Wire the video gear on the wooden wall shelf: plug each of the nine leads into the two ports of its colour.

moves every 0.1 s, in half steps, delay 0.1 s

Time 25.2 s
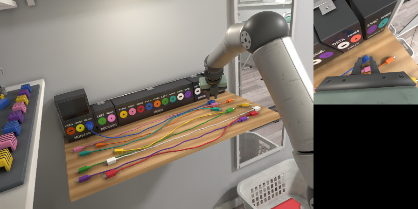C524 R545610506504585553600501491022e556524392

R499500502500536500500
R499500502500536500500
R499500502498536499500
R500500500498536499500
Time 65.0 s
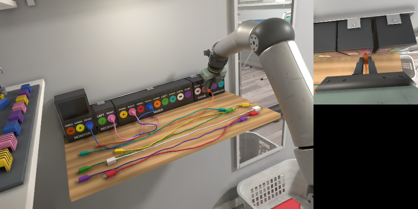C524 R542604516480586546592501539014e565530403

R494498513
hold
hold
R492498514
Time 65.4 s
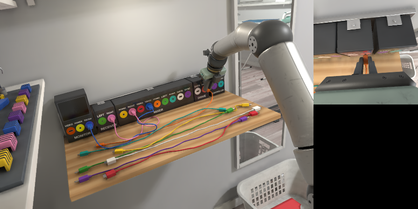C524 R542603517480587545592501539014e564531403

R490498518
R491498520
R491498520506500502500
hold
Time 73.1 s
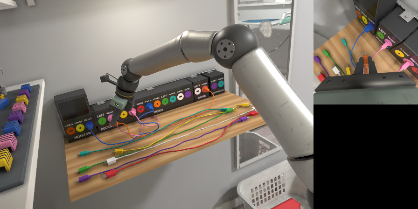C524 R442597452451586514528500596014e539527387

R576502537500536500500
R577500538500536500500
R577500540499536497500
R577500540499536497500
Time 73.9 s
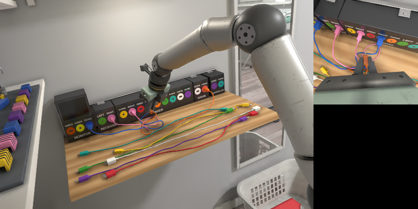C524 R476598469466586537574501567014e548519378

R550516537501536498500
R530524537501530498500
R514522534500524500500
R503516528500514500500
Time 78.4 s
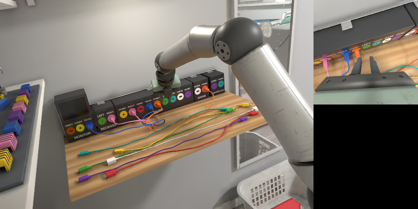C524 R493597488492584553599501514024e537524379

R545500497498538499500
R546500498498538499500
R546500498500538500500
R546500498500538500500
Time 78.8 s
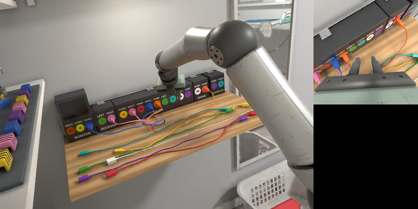C524 R502597487508585553599501485034e533524376

R544500499498538499500
R544502499498538499500
R545502497500538500500
R545500497500538500500
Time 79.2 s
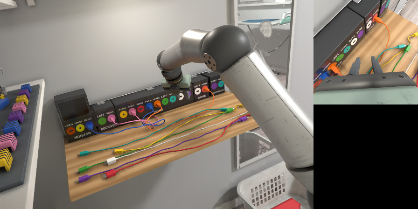C524 R512597487522585548590501457034e530526376

R546500498498538499500
R546500498498538499500
R545500497500538500500
R545502497500538500500
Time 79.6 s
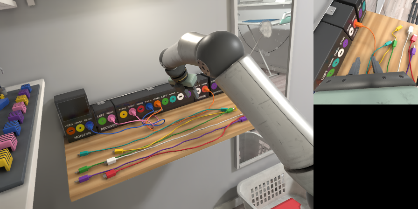C524 R522597486535585539574500432034e527529378

R545500497500538500500
R545500496500538500500
R543500497499538502500
R545500497497538501500
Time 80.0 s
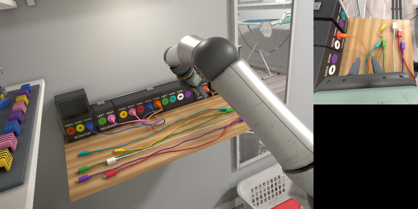C524 R532597485544585527551501414034e525532381

R545500497498538499500
R543500497500538500500
R541502496500536500500
R539506495499538502500
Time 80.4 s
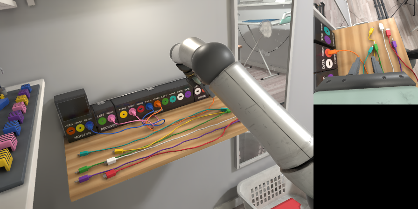C524 R542597485550586512524500403034e525536388

R530510496500538500500
R523514497500538500500
R516520498500538500500
R512522497499538502500
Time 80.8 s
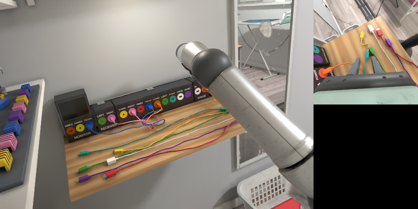C524 R548600484551586497495500400034e525541394

R511522496499538502500
R510522498500538500500
R510524498500536500500
R512522497500536500500
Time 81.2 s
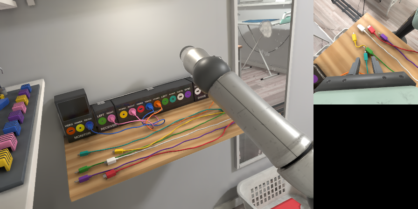C524 R550605483547586483466500406034e526548402

R511520496502536501500
R507520499499530502500
R505514498499522502500
R504508500500512500500
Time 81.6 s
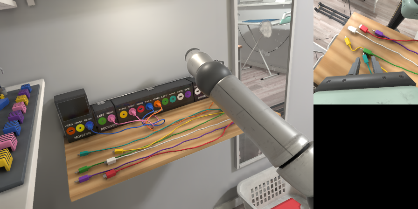C524 R553609482541587472444499417034e529553408

hold
hold
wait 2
R503500499500492500490
R506500496500482500500
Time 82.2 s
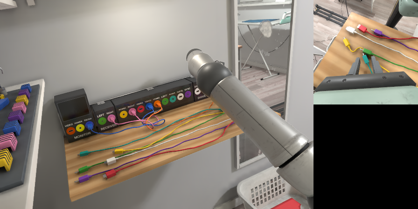C524 R553610482540587471441500419034e530554409

R509498495500472500500
R511498496500466500500
R513500495500464500500
R513500495500464500500
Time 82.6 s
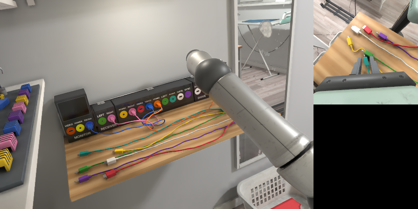C524 R555610482545587479458500409024e528549404

R513498495500464500500
R513498495502464501500
R511500494500464500500
R511500494500464500500
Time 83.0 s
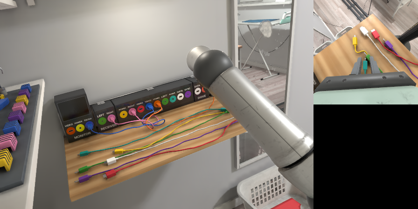C524 R558609480549587492485500401024e527541396

R511500494500464500500
R511498494500464500500
R511500496500464500500
R511500496500466500500
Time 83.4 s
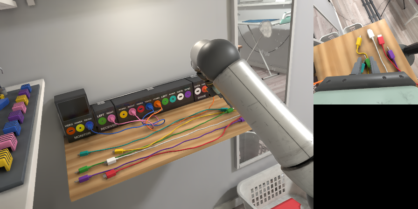C524 R560609479549587506512500401024e529534389

R509498495502472501500
R506500496500480500500
R503500497500488500500
hold
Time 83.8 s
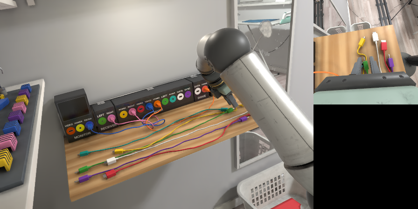C524 R562609478547587517534500406024e532528383

hold
hold
hold
R508502506500496500496
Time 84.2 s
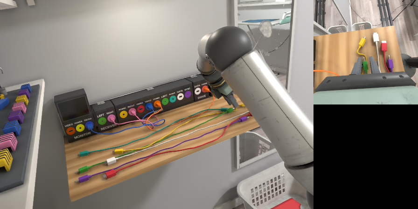C524 R562609478546587518536500407024e533528382

R515506511501490498500
R517514512500488500500
R510518511500488500500
R502520505500492500500
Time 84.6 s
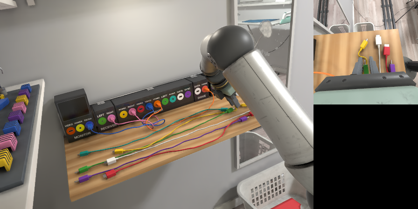C524 R565612480545587521542500409020e534528383

R491520496
R481512489
R475504487
R477500488
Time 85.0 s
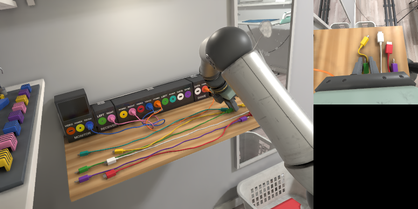C524 R562615479545587522544500410019e533528383

R482502490
R489502495
R496500498
hold
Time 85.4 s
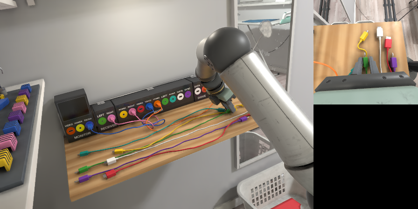C524 R559615477545587522544500410019e531528382

R500500500500500500480
hold
hold
hold
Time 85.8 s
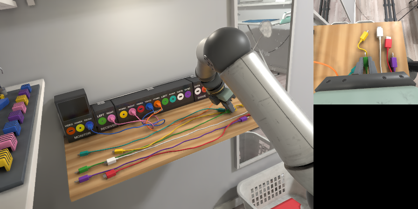C524 R559615477545587522544500410014e531528381

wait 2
R500488500
R497474501500496500500
R488466502500490500500
R478462501500482500500
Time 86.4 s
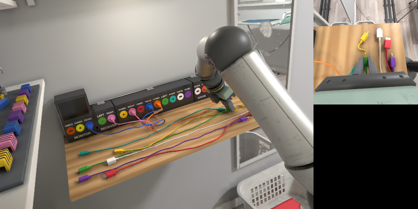C524 R559612478544587523545500411014e532527381

R464464502500472500500
R457466503500466500500
R450474505500462500500
R446480505500462500500
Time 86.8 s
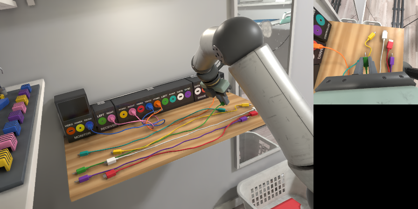C524 R552604478539587531562500421014e536522375

R443488506500462500500
R439494504500462500500
R437494504502462501500
R437494504502462501500
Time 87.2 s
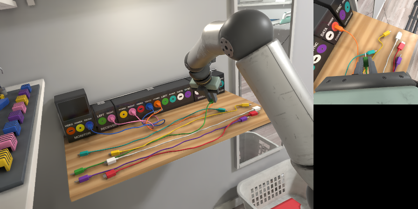C524 R539601479529587541582500443014e539520372

R439494504499462502500
R439494504499462502500
R440494503500462500500
R438494502500464500500
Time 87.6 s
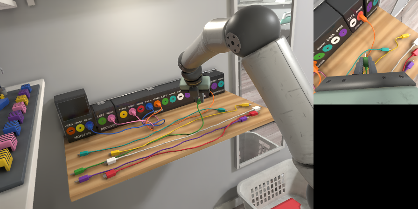C524 R526600480515587548595500469014e541518371

R437494504500464500500
R437494504500462500500
R440496503500462500500
R444500504499462502500
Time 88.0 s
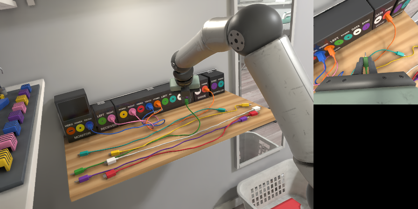C524 R512599481502587550600500497014e543518372

R453508504499462502500
R463516506502462501500
R468520513502468501500
R475520518500474500500
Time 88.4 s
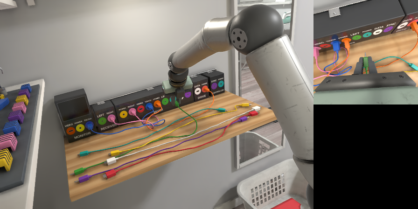C524 R501600482487586548597500526014e545519376

R481514518500482500500
R489506515499492502500
R494502508
R498500504500500500500
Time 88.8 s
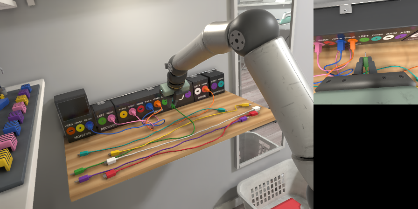C524 R497603485480586546592501539014e546521382

hold
hold
hold
R498502506496500498500
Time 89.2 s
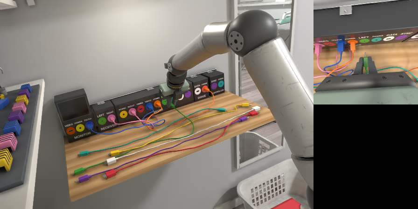C524 R497603486480586546592501539014e545521382

R494502515493500497500
R490502524489502495500
R488502528487502494500
R487502529489502495500
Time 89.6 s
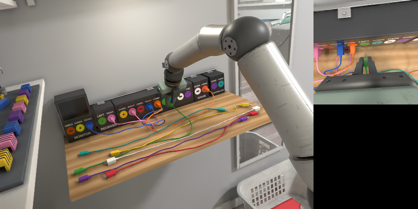C524 R495604489483590540592500538014e543525386

R491502527491502496500
R491502522494502498500
R492500518
R494500513
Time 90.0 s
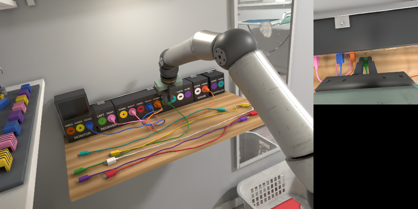C524 R493604495486592535593500537014e539531394

R496500509
hold
hold
hold
R496500509
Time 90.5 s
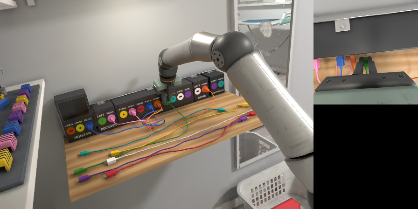C524 R492604496486593535593500537014e539533395

R493500517
R491500520
R491500522
R490502524507498503500
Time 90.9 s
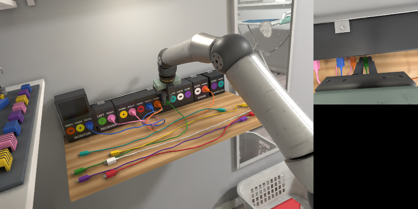C524 R492604497487593534593500537014e538534397

R490504522513498506500
R492504518513500506500
R494502513
hold
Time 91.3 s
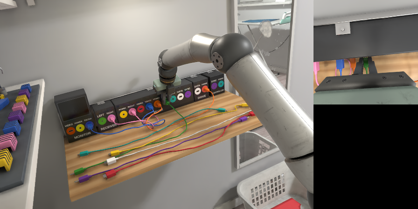C524 R491604498485592537593500537014e538534396

hold
R494502515
R493502517
R492502518
R491502520
hold
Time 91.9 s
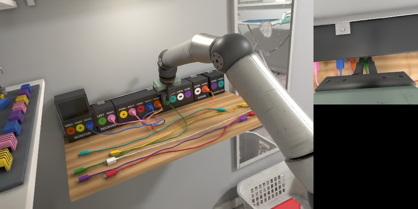C524 R491604498485592537593500537014e538534397

hold
R495502511
R499502502505500504510
R500502500504500502505
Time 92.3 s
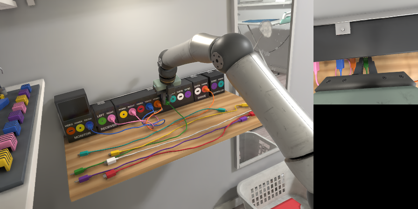C524 R491604498485592537593500538014e538534396

hold
hold
hold
R501500498
R502500494
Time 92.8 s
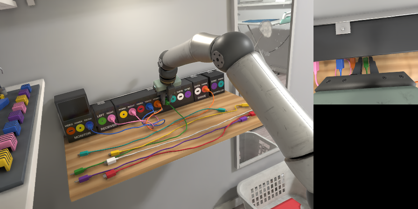C524 R491605498485591538593500538019e539533395

hold
hold
hold
R500500500500500500481
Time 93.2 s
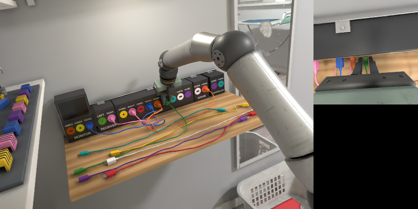C524 R492605497485591539593500538019e539532395

hold
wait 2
R498500504
R497500507
R494500513
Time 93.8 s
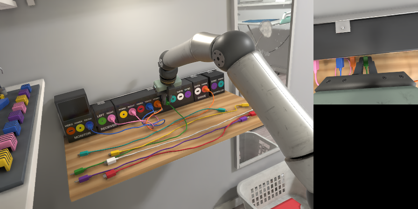C524 R492605497485591538593500538014e539533395

R493500517
R491502520
hold
hold
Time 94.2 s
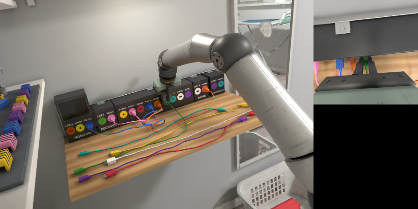C524 R492605498485592537593500538014e538534396

R496500509
R496500505505500504510
R497500503
R496500500502500501500
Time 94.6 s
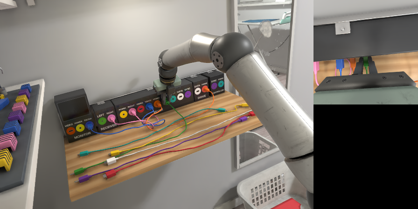C524 R492604498485591538593500537023e539533396

hold
hold
R497496497
R499490491
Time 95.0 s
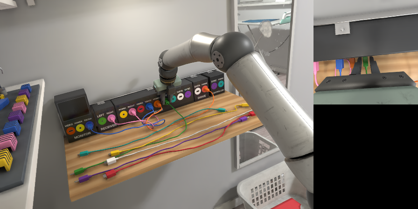C524 R492604498485591538593500537023e538533395

R505486483
R506482476500498500500
R499480462502490501500
R489480445502482501500
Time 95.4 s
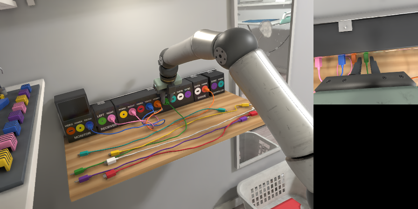C524 R492602495484591538593500538024e540530392

R472482429502474501500
R455490422500468500500
R440496422500464500500
R430502424501464503500
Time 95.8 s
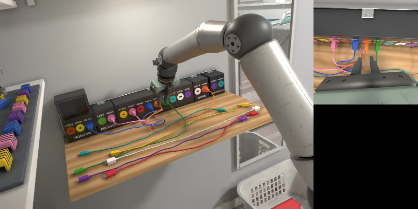C524 R486598480477590536584500555024e544523383

R425504426501464503500
R423504426502464501500
R421506425501464503500
R424504424501464503500
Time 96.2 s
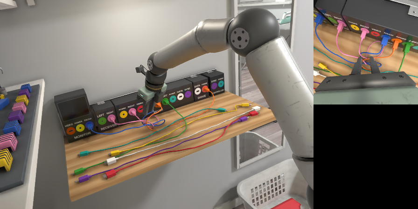C524 R470599464467590529565500576024e544520379

R425504426501464503500
R423506426499464502500
R423506426499464502500
R423504426501464503500
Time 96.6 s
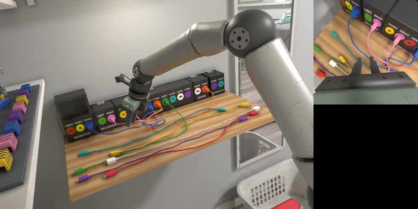C524 R453600447458589519542500591024e542521378

R424504424501464503500
R424506424501464503500
R423506426499464502500
R425506426499464502500
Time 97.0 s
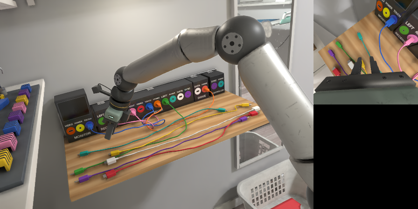C524 R436601430453588508516500599024e537523379

R429508428499464502500
R435512433500464504500
R448522445500464504500
R460528457499466502500
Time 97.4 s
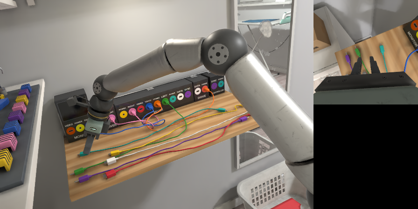C524 R420603414452587494488500599024e529529381

R473528471499474502500
R484524482499480502500
R493512491
hold
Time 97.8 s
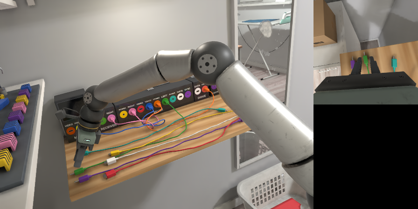C524 R414609407453587484467500594024e524535385

hold
hold
hold
R500500500500498500500
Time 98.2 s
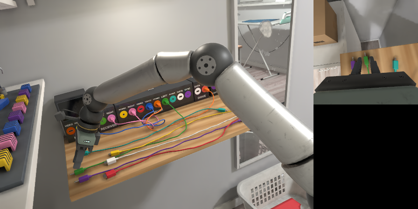C524 R414609406453587483466500594024e523536385

hold
hold
R502506501500496500500
R502512501500490500500
